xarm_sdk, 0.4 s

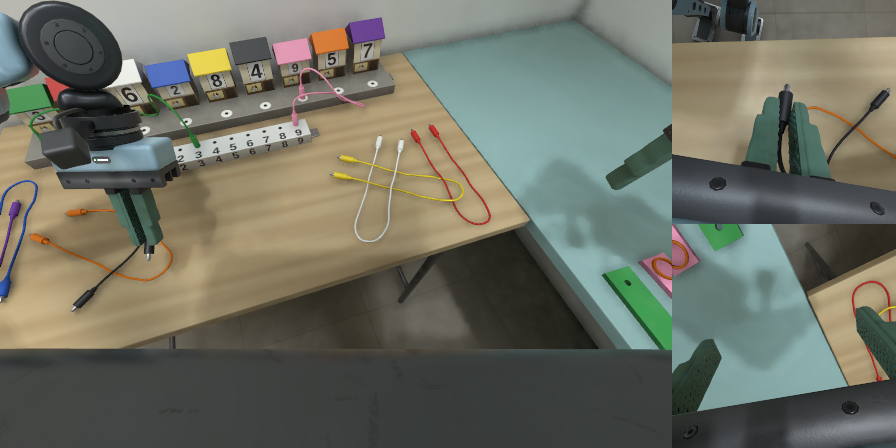R 428 -391 185, 8 1 -100, -7 100 0, 110. L 387 252 111, -53 0 -85, -3 100 2, 10. Base. Head 0 60. Camera 213 0 443, 50 0 -87, 0 -100 0
right.set_servo_cartesian([427.8, -390.8, 184.6, 179.7, 4.4, -175.8])
right.set_gripper_position(850)
left.set_servo_cartesian([386.6, 251.8, 111.0, 179.0, -31.9, -177.5])
left.set_gripper_position(75)
base.move(0.0, 0.0, 0.0)
head.move(0.1, 60.3)

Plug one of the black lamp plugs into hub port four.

right.set_servo_cartesian([427.8, -390.9, 184.8, 179.7, 4.4, -175.8])
left.set_servo_cartesian([405.3, 161.9, 117.0, 179.5, -22.6, -175.0])
left.set_gripper_position(0)
base.move(0.1, 0.0, 0.0)
head.move(-0.1, 60.2)
